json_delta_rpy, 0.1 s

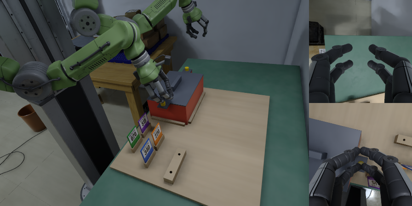R 407 91 152, 37 14 -92, 35 -94 0, 0, tips 18 -7 147, 18 6 147, -18 8 147, -18 -6 147. L 326 618 187, 22 37 -90, 97 5 25, 30, tips 18 23 146, 18 -23 147, -18 -23 146, -18 23 147. Base. Camera 732 -378 565, -50 62 -60, 84 53 -16

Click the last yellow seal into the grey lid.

{"right": {"position": {"x": -0.7, "y": 0.5, "z": -3.7}, "thumb": {"thumb_x": 0.0, "thumb_y": 2.7, "thumb_z": -0.6}, "index": {"index_x": 0.0, "index_y": -4.1, "index_z": -2.1}, "middle": {"middle_x": 0.0, "middle_y": -2.9, "middle_z": -2.5}, "ring": {"ring_x": 0.0, "ring_y": 3.7, "ring_z": -2.2}}}
